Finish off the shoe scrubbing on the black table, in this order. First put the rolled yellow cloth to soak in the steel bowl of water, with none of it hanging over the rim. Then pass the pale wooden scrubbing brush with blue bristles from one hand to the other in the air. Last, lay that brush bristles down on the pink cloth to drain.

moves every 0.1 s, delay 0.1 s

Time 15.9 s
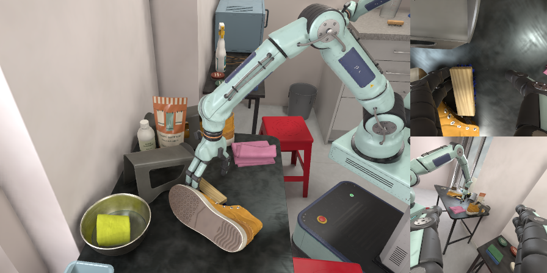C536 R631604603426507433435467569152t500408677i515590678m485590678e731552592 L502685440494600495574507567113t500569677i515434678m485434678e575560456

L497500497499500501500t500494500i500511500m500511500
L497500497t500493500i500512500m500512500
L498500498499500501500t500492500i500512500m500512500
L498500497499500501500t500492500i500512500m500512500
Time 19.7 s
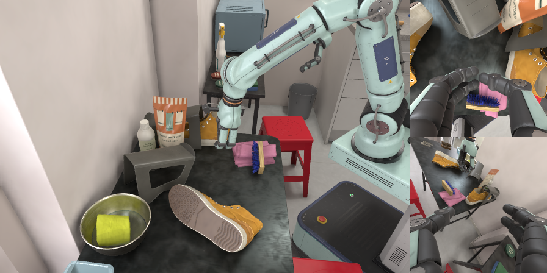C536 R584616539424552462437455563104t500436677i515562678m485562678e715538561 L513655458485597518482480596014t500519674i515482677m485482677e601543447

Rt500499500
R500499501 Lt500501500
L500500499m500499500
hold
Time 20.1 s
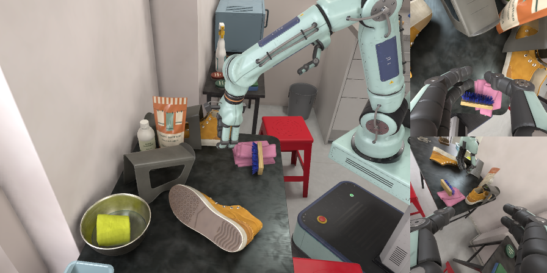C536 R583616539423552463438454564104t500436677i515562678m485562678e715538561 L514655459485597518481479596023t500523676i515478678m485478678e601543447

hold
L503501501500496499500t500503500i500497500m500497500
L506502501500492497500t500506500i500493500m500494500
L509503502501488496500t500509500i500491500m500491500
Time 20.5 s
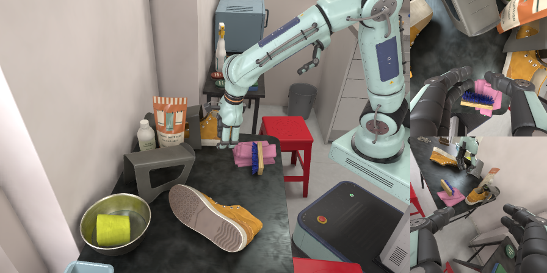C536 R583616538423552463438454564104t500436677i515562678m485562678e715538561 L514655459486597518477479595026t500525676i515477678m485476678e601543447

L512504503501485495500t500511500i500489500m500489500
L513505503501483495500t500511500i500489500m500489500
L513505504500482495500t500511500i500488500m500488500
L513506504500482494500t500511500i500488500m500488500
